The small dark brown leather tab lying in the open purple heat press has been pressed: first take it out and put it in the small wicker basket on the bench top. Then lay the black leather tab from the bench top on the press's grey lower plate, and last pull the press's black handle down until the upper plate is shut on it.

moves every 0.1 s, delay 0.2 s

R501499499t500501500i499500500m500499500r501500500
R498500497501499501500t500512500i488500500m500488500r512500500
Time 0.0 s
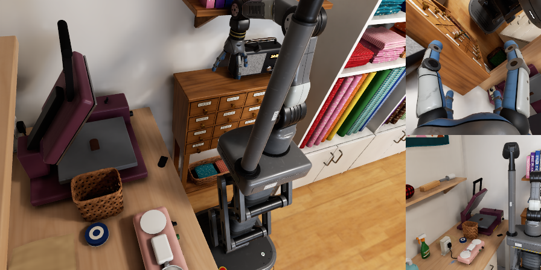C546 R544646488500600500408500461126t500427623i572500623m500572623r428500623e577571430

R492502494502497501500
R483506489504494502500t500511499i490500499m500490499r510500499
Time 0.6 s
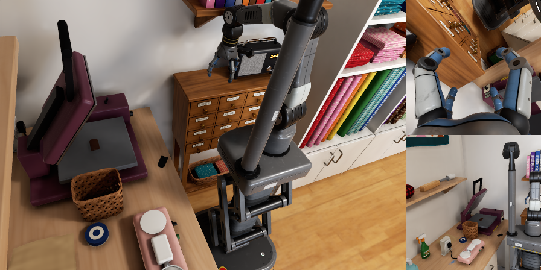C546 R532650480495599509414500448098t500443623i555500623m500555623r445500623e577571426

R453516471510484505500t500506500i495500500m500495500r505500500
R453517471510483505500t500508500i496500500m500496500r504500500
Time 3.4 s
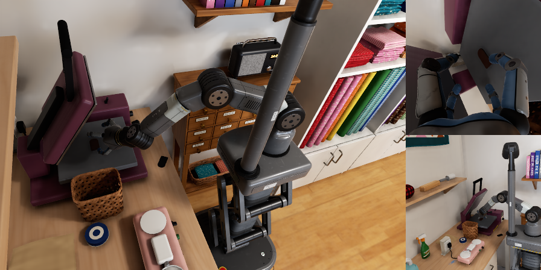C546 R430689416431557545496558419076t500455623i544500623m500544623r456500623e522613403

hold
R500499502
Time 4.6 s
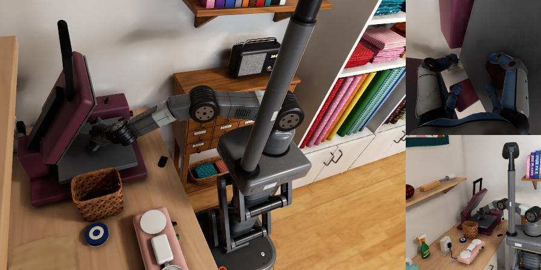C546 R415698426430557543497558419076t500455623i544500623m500544623r456500623e515634409

R511502503498507498500
R515501504497510497500
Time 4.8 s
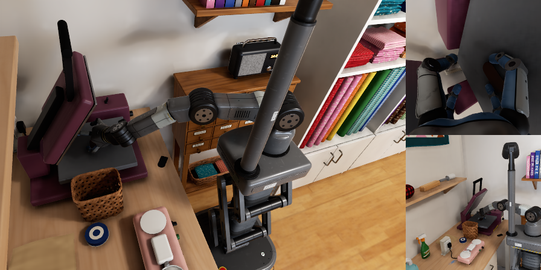C546 R415699426432559544496557418075t500455623i544500623m500543623r456500623e515635409

R515501505497510496500
R513501504497508496500i503500500m500502500
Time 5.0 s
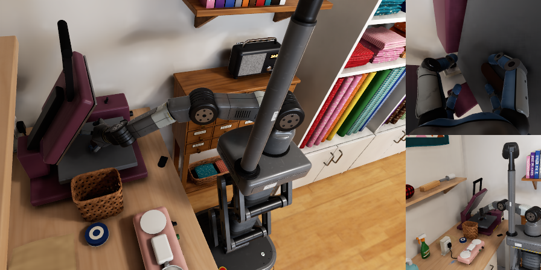C546 R418700427437561548491556417074t500455623i542500623m500543623r456500623e516634409

R509500502i504500500m500503500
R505500501500502499500m500503501
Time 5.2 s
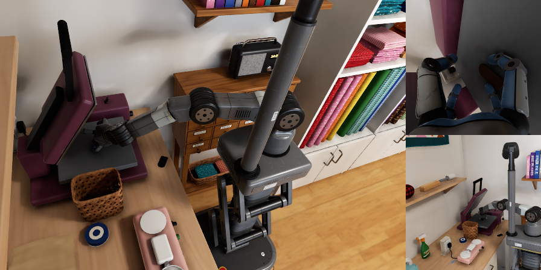C546 R421700428441564550488554417074t500455623i542500623m500543623r456500623e516634409

Ri505500501m500504501
hold
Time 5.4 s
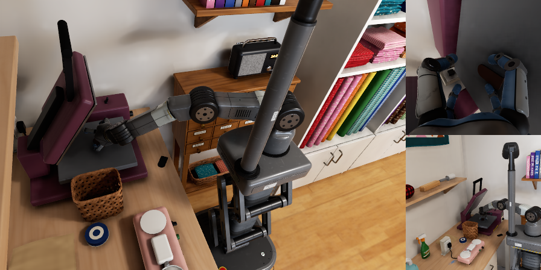C546 R421700428442564551487554417074t500455623i543500623m500543623r456500623e516633409

R503501500t500506500i495500501m500495500r506500500
R503504498t500512500i488500500m500488500r512500500
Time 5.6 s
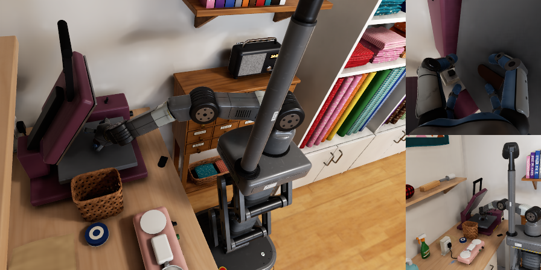C546 R421700428443564551487554417075t500455623i543500623m500543623r456500623e516633409

R502507496t500512500i488500500m500488500r512500500
R502507495t500512500i488500500m500488500r512500500
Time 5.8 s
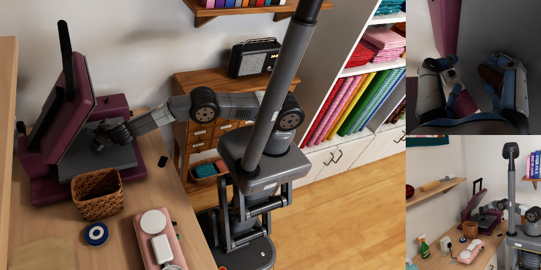C546 R422700428443564551487554417065t500460623i539500623m500539623r460500623e516634409

R502507495t500513500i488500500m500488500r512500500
Rt500512500i489500500m500489500r512500500
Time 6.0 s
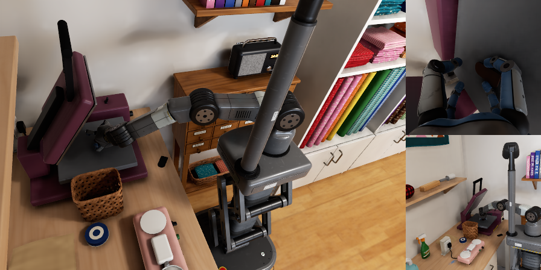C546 R422701427443564551487554417049t500468623i530500623m500530623r467500623e516635408

Rt500513500i501500500m500489500r512500500
Rt500506500m500500499r508500500
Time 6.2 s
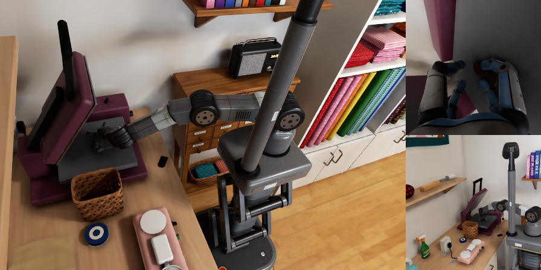C546 R422702427443564551487554417038t500476623i527500624m500527624r474500623e516636408

Rt500505500r506500500
Rt500502499i495500499m500493498r502500499
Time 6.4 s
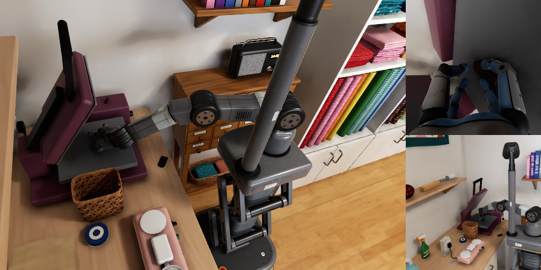C546 R422702426443564551487554417030t500482624i528500624m500526624r480500623e516636408

Rt500505498i490500498m500488497r506500497
R502501499t500507496i485500496m500483495r510500495
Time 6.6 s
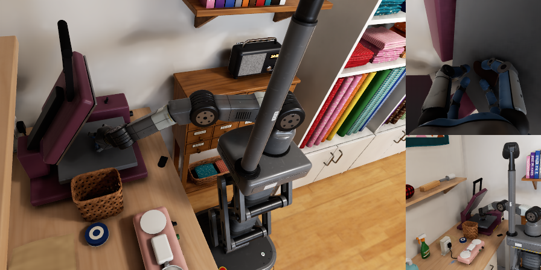C546 R422702427443564551487554417029t500484623i528500623m500527623r482500623e516636408

R502498499i485500495
R502491500
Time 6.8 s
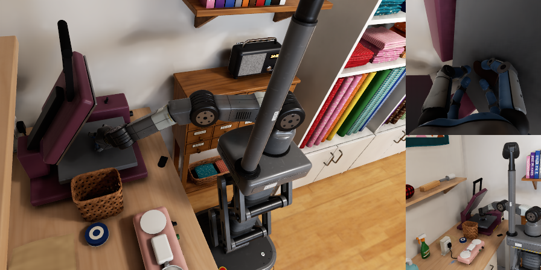C546 R422702426443564551487554417025t500487622i528500624m500526624r486500621e516636408

R502484500r502500499
R502480500
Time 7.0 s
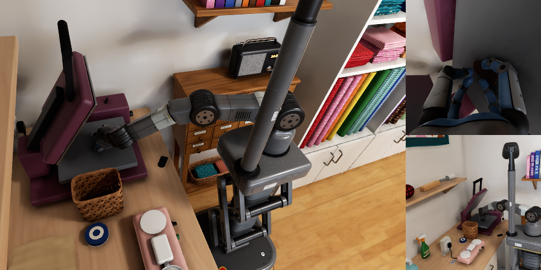C546 R422701426443564551487554417022t500490620i528500624m500526624r491500619e516634408

R502482500
R502490500
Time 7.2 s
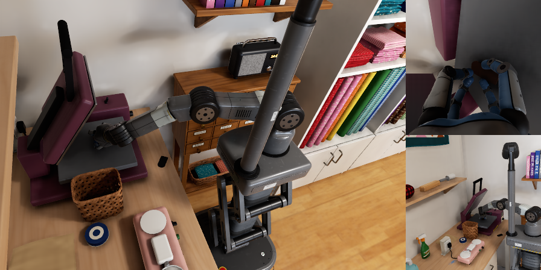C546 R422697426443564551487554417021t500490619i528500624m500525624r491500619e516631408

hold
hold
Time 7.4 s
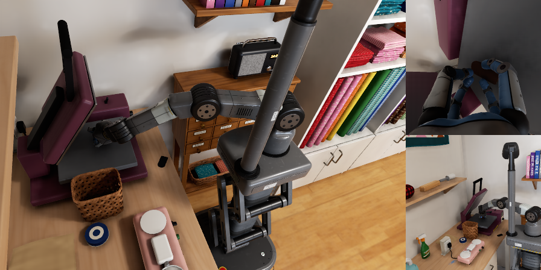C546 R422694426443564551487554417021t500490619i528500624m500525624r491500619e516629408

R502498500
hold
hold
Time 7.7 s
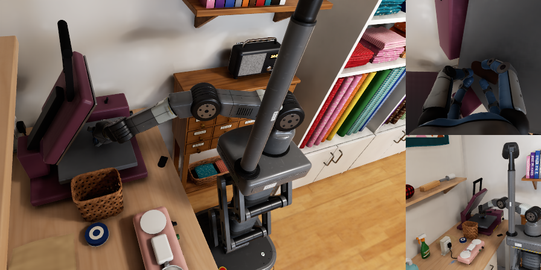C546 R422694426443564551487554417021t500490619i528500624m500525624r491500619e516629408

hold
hold
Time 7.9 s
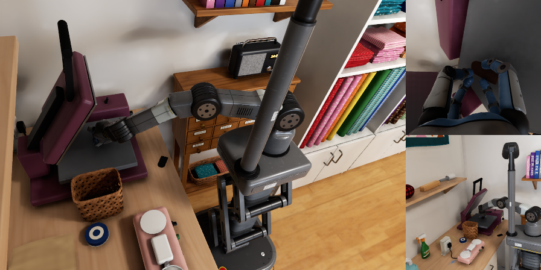C546 R422694426443564551487554417021t500490619i528500624m500525624r491500619e516629408

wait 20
R504497495499500501500
R506494488498500501500
R509489480497500502500
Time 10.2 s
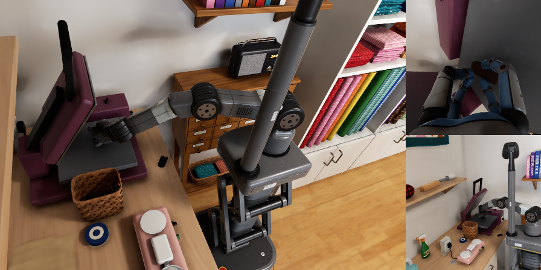C546 R422694426443564551487553417021t500490619i528500624m500525624r491500619e517628407

R512487472495500503500
R515484464494500503500
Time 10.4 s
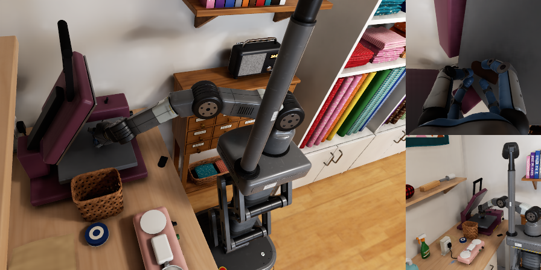C546 R424692422442565549486551415021t500490619i528500624m500525624r491500619e518624406

R516482459493500503500
R516482457492500503500
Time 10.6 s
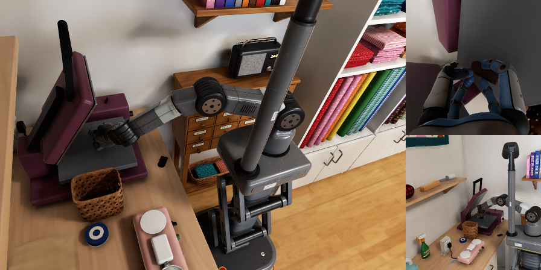C546 R427689414440566546485547413021t500490619i528500624m500525624r491500619e520618403

R514482457491501503500
R512482457491501502500
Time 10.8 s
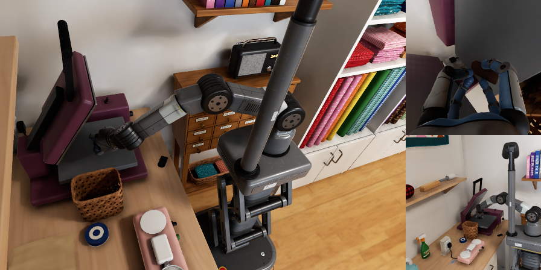C546 R430685405439567542484542411021t500490619i529500624m500525624r491500619e523613399

R509484456491500501500
R505489456490501500500
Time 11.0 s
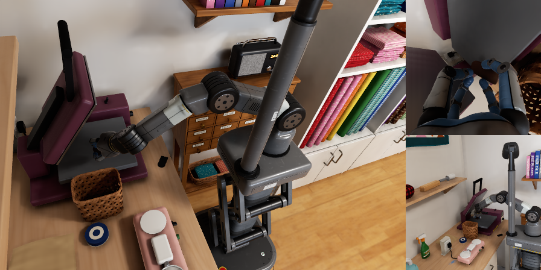C546 R433682395438569538482535408021t500490619i529500624m500525624r491500619e525610396

R501495458489501499500
R497504465490501499500
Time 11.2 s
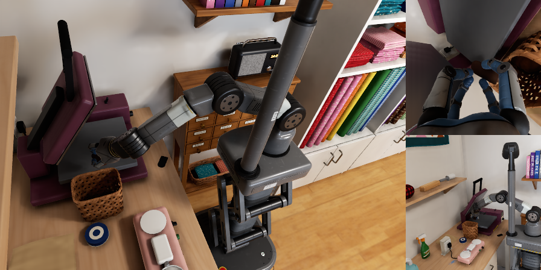C546 R434679385438571533482528406021t500490619i529500624m500525624r491500619e527610392

R495513473492500499500
R495520483495500499500
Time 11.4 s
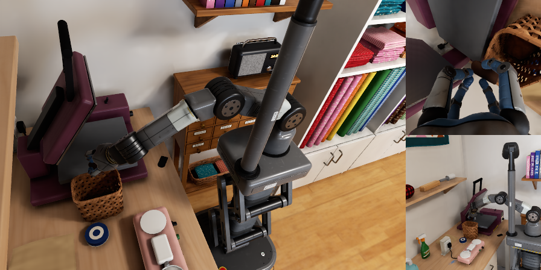C546 R434680377439574528481521404021t500490619i529500624m500525624r491500619e526613390

R495523492497500499500
R496522498
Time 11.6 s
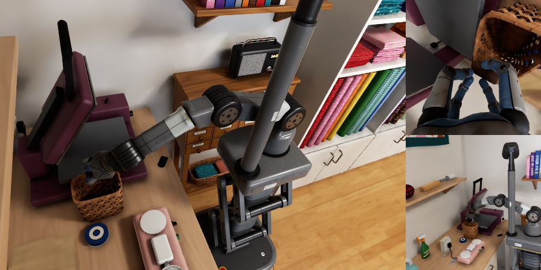C546 R433685373440576526481518403021t500490619i529500624m500525624r491500619e525619388

R498519502
R499514502
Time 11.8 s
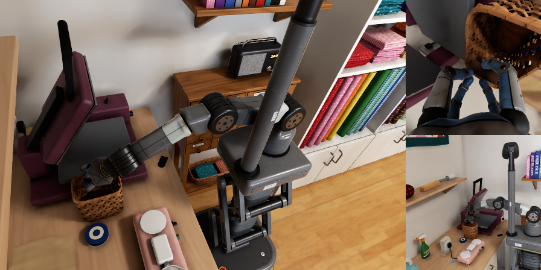C546 R432690372441577525481517403021t500490619i529500624m500525624r491500619e524624388

R500509501
R501504501
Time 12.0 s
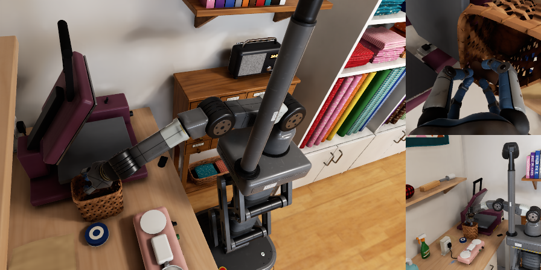C546 R431694372441577525481517403021t500490619i529500624m500525624r491500619e523627388

hold
hold
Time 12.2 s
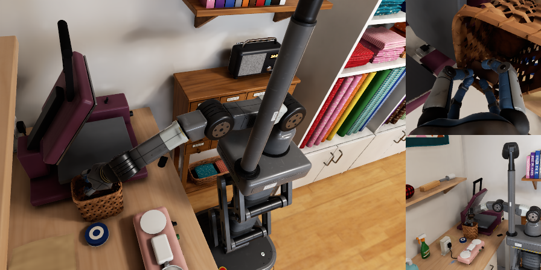C546 R431695372441577525482517403021t500490619i529500624m500525624r491500619e523628388

hold
hold
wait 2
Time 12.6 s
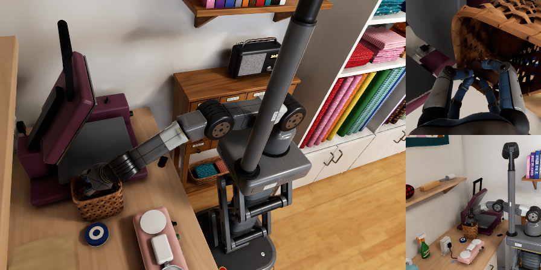C546 R431695372441577525482517403021t500490619i529500624m500525624r491500619e523628388

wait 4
Rt500495502i488500496m500489496r495500502
Rt500485503i496500498m500499498r485500504
Rt500479503i503500499m500507499r478500504
Rt500482502i504500499m500508499r480500503
Ri505500500m500508500
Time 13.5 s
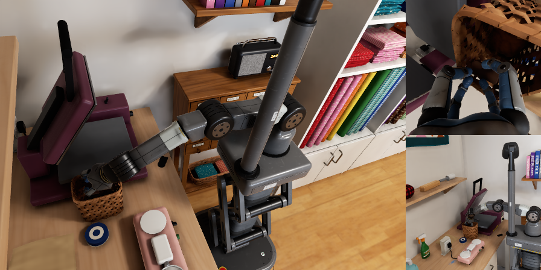C546 R431695372441577525482517403030t500482622i529500624m500525624r484500621e523628388

Ri503500500m500504500
hold
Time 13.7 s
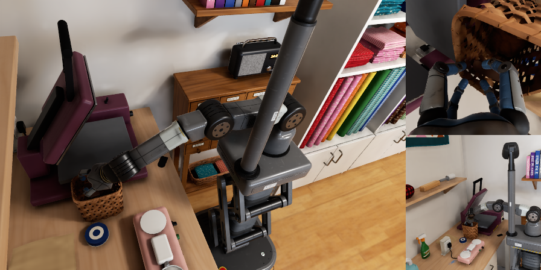C546 R431695372441577525482517403047t500470623i531500623m500530623r471500623e523628388

hold
hold
